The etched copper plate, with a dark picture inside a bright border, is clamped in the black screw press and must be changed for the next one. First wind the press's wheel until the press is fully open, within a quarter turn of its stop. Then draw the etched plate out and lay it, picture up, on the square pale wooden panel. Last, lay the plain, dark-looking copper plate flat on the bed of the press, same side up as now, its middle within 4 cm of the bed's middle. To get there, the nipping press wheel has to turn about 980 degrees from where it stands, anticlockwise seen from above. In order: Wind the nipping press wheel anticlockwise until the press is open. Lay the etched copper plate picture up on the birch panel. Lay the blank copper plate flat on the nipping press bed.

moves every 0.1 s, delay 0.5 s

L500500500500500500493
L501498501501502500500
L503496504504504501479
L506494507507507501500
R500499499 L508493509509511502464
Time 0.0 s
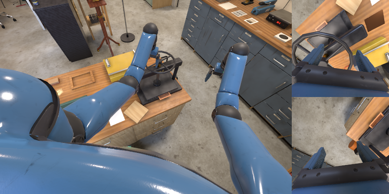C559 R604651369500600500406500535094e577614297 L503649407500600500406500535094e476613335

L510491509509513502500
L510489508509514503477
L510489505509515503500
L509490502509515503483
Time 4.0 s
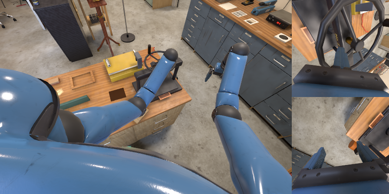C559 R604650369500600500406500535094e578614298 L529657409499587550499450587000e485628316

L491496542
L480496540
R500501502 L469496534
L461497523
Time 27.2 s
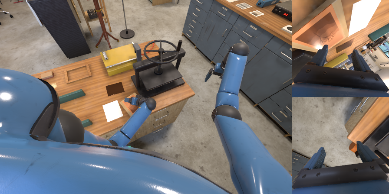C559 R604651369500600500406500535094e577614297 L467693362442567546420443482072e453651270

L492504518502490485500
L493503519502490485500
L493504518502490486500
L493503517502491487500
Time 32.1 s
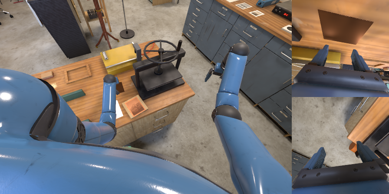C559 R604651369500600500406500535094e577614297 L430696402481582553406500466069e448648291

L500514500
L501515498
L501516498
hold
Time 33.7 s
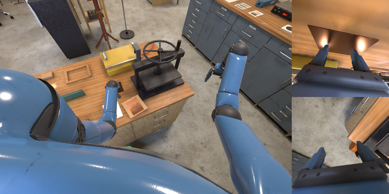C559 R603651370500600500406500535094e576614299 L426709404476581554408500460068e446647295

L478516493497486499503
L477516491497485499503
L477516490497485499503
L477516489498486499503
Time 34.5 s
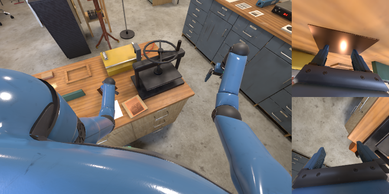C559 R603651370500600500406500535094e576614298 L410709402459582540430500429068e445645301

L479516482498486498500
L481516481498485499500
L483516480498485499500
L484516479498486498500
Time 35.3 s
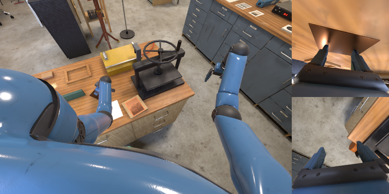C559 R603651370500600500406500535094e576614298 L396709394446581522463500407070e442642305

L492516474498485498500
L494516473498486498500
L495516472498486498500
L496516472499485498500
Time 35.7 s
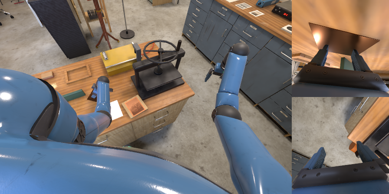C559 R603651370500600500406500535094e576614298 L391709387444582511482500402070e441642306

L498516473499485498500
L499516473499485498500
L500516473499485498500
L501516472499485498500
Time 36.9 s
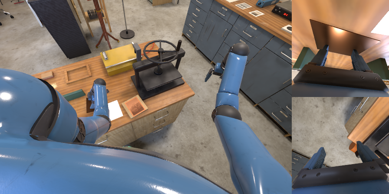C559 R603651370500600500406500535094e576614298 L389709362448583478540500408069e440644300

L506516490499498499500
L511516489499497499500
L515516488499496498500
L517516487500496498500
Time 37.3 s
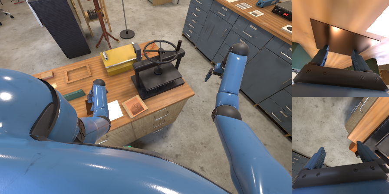C559 R603651370500600500406500535094e576614298 L390709358451583473549500413069e440645299

R499501503 L518516486500496498500
L517516485500496498500
L515516482500496498500
L513516480
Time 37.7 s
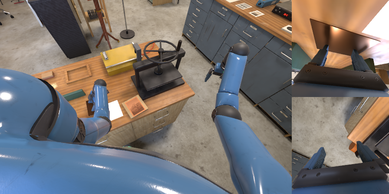C559 R603651370500600500406500535094e576614298 L392709357451582471551500414069e441645299

L511516478500498498500
R499500501 L509516476
L509516474
L508516474499499498500
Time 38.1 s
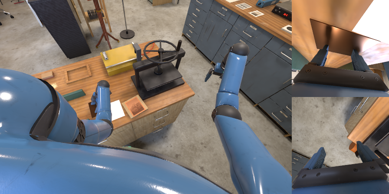C559 R603651370500600500406500535094e576614298 L399709353452582469555500416069e443646296

L508516474
L509516473
L510516471
L510515469
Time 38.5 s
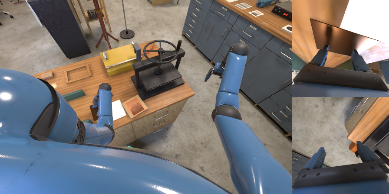C559 R603651370500600500406500535094e576614298 L403709346453583468556500417069e445648289

L510515468
L511515468
L511514468
L510514468
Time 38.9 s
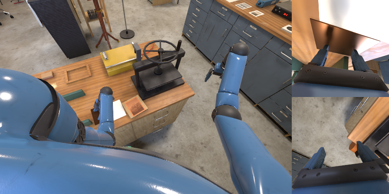C559 R603651370500600500406500535094e576614298 L407709339454583468557500418069e447650281

L510514469499500499500
L510513469
L509513471
L508513475
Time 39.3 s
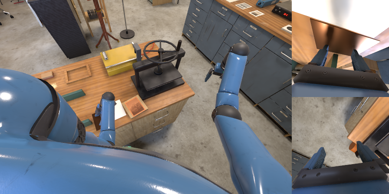C559 R603651370500600500406500535094e576614298 L412709328454583468557500418069e449651270

L504513483
L501513489
R498500501
hold
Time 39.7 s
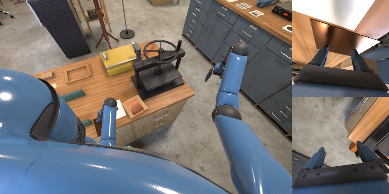C559 R603651370500600500406500535094e576614298 L416709318453583469556500417069e450651259

L500512492
L500506492
L500498492
L499491495
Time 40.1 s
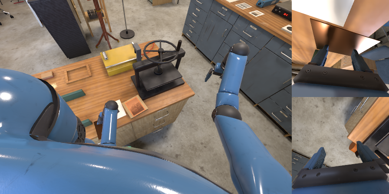C559 R603651370500600500406500535094e576614298 L418709314453583469556500417069e450650254

L499484498
L499482499499502501500
L499483500498504502500
L499488500498505503500
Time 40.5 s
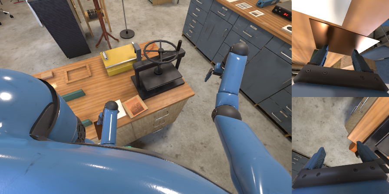C559 R603651369500600500406500535094e577614297 L418709313454583468556500417071e451650253

L498494499497506504500
L497497499497507505500
L497498499497507505500
L497498499497507505500
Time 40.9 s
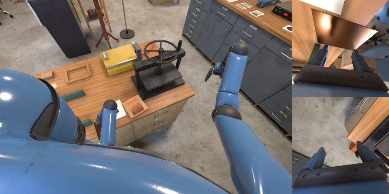C559 R604651369500600500406500535094e577614297 L418702312453582468555499416071e451650251

L497497499497507505500
L498497499497507505500
L498498499497508505500
L497498499497508505500
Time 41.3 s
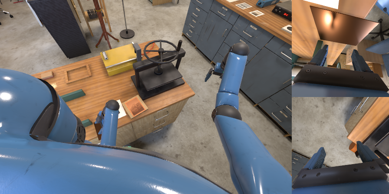C559 R604651369500600500406500535094e577614297 L417699312445578470546499411071e450650250

L497498499497507505500
L496498499497507505500
L496498498497508505500
L496497498497508505500
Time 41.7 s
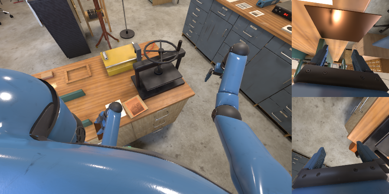C559 R603651369500600500406500535094e577614297 L416698311436572473536498407071e449649248

L496497498497507504500
L496498498497507504500
L496498499497507505500
L496498499497507505500
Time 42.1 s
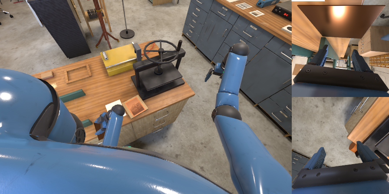C559 R604651369500600500406500535094e577614297 L414697311428565478526496403071e448649246

L496498498497508504500
L496498498497508504500
L496497498497507505500
L496497498497507505500
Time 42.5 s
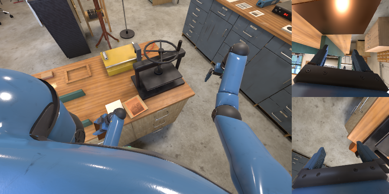C559 R604651369500600500406500535094e577614297 L413696310421559484515492401071e446648242

L496498498497508505500
L495498498497508505500
L495498498497507504500
L496498498497507504500
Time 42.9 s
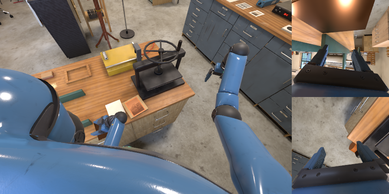C559 R604651369500600500406500535094e577614297 L411695310416553490504488401071e445647239

L496497498497508505500
L496497498497508505500
L496497498497507504500
L496498498496507505500
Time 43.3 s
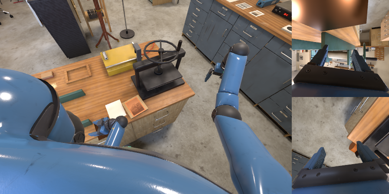C559 R604651369500600500406500535094e577614297 L409694309411546498494483402071e443646236

L496498498497507505500
L496497498497507505500
L497497498496507505500
L497498498496507504500
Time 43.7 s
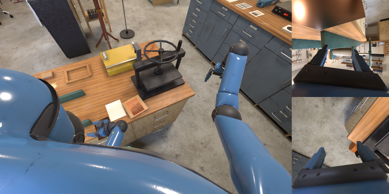C559 R604651369500600500406500535094e577614297 L407693308409540507483478404071e441644232

L496498498497507504500
L497497498497507505500
L498497499496508505500
L497498498496508505500
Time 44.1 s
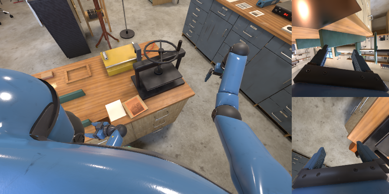C559 R604651369500600500406500535094e577614297 L406692307407534515475471407071e439642228

L498498498497506504500
L499499499498504503500
hold
hold
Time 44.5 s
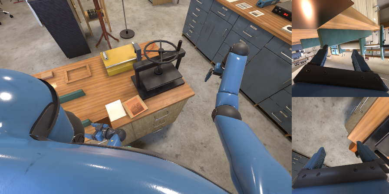C559 R604651369500600500406500535094e577614297 L404691307407528523468464412071e437640225

hold
L499499499499502502500
L499499498497505504500
L499500498495509506500
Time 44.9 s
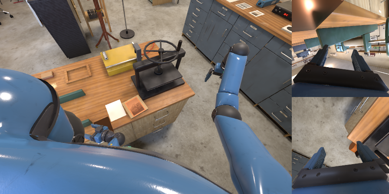C559 R604651369500600500406500535094e577614297 L404690306408524530463459417071e435639222

L499500498494511508500
L500499496493512509500
L501499496493513509500
L501499496493514509500
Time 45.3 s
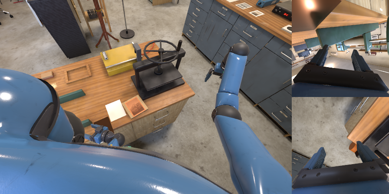C559 R603651369500600500406500535094e577614297 L403690306408523531462457418071e435638221

L502499496493514510500
L503499496493513510500
L504500495493513510500e506491485
L506501494492513510500
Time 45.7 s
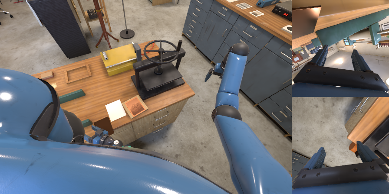C559 R604651369500600500406500535094e577614297 L403690305412515545455444430071e432635218

L508500494492513510500
L508501493493513509500
L508502493493513509500
L509502493492513510500
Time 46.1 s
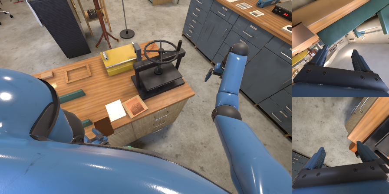C559 R604651369500600500406500535094e577614297 L404690303421509561451431447071e429631213

L511502493492513510500
L512502492493513510500
L512503491493513510500
L512505491492513510500
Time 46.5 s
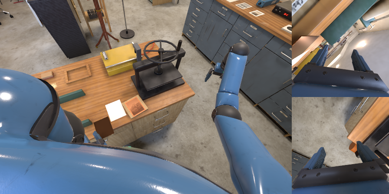C559 R603651369500600500406500535094e577614297 L407690300434506575454418465071e429627208

L513505491492513509500
L513505490493513509500
L513506489493513510500
L514507489492513510500
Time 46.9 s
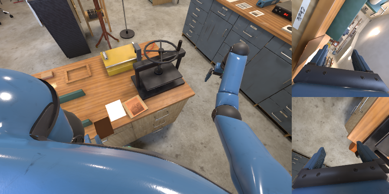C559 R604651369500600500406500535094e577614297 L413691297449506586463409484071e426623204

L514507489492513509500
L513508489492513508500
L512508489493512508500
L509506491495509506500
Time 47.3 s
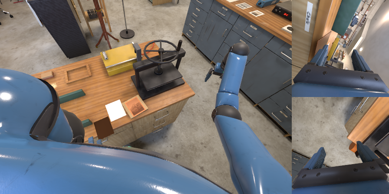C559 R604651369500600500406500535094e577614297 L418694292465510593475403501071e424619201

L506504493496506504500
L503502497
L501501500499501501500
L500500500
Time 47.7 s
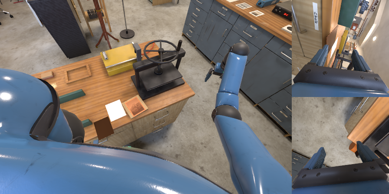C559 R603651369500600500406500535094e577614297 L424697288482518597491402517071e421615199

hold
hold
hold
L499507507
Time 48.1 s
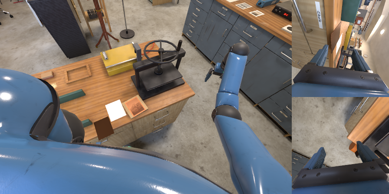C559 R604651369500600500406500535094e577614297 L426699285488522597497402522071e420613198

L497514514
L497516518
L497515518
L497510517
L498504515
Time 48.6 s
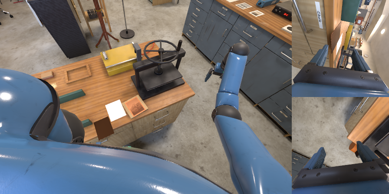C559 R604651369500600500406500535094e577614297 L426699285488522597498403522071e420613198

L498501515
L498500515
L498499515
L499499514
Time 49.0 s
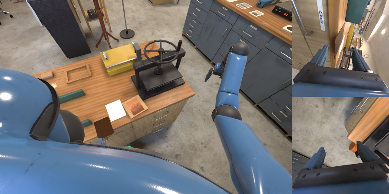C559 R604651369500600500406500535094e577614297 L425706293488522597498402522071e415620206

L499500508
hold
hold
L501499499500500500460
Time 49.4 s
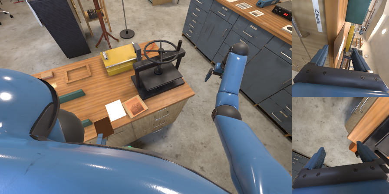C559 R604651369500600500406500535094e577614297 L424706300488522597498402522071e408622214

L500499500500500500460
L500500500500500500460
hold
L500500500500500500460
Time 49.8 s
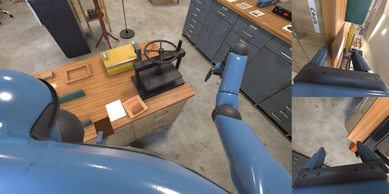C559 R604651369500600500406500535094e577614297 L424706303488522597498403522071e404623219

L500499500500500500460
L500499500500500500469
hold
hold
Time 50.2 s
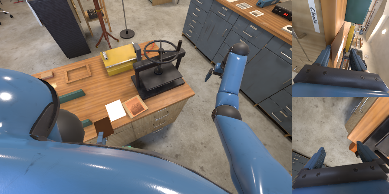C559 R604651369500600500406500535094e577614297 L424706303488522597498403522050e404623219

hold
hold
hold
hold
